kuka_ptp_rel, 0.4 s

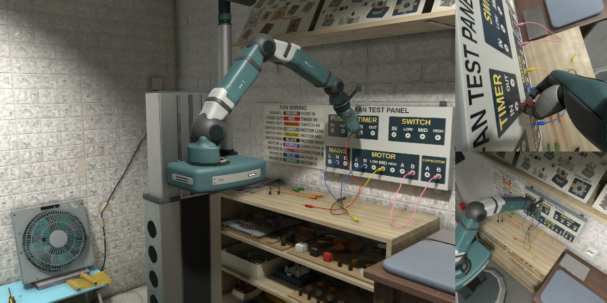R joints -78 30 87 32 131, 184 672 304, -29 82 -49, 56 -27 -79, 1, tips 17 35 124, 16 58 126, 7 45 65. Torso joints 660. Base. Camera 1120 -815 457, -76 64 -14, 65 76 -1

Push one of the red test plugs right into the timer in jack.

PTP_REL {A1 0.19, A2 -1.04, A3 1.56, A4 -0.52, A5 -0.16}
GRIP(0.0)
